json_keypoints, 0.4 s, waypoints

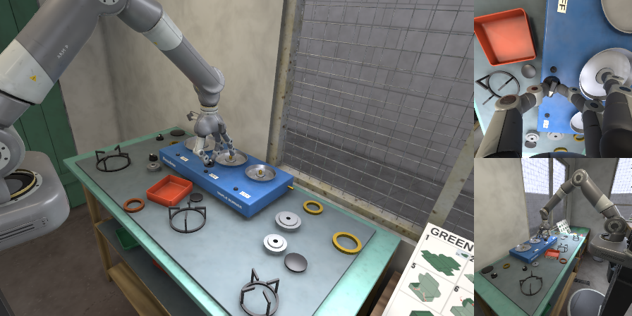R 641 63 1015, 1 0 -100, 98 20 1, 13, tips 0 -19 175, 30 98 175, 0 18 179, -30 95 176. Base. Camera 125 -688 1515, 57 66 -48, 77 -63 5
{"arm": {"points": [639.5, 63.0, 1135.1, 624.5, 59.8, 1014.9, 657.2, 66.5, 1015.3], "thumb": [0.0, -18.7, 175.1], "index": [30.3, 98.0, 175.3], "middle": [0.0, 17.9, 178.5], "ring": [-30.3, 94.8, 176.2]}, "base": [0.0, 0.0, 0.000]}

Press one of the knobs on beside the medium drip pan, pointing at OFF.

{"arm": {"points": [642.3, 69.6, 1131.0, 633.9, 66.9, 1010.9, 653.2, 72.8, 1011.1], "thumb": [0.0, 2.0, 165.6], "index": [30.3, 98.6, 175.0], "middle": [0.0, -17.4, 159.3], "ring": [-30.3, 94.4, 176.4]}, "base": [-0.2, 0.0, 0.000]}
